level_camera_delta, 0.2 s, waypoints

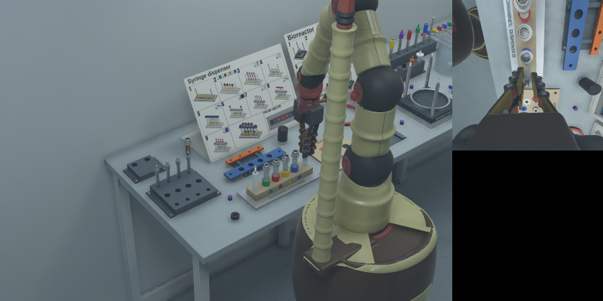R 250 1356 1847, 0 100 0, -59 0 81, 15. Base. Camera 1460, 0 59 81, 100 1 0

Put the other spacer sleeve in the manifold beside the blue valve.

R500503499500500500515 B500500500
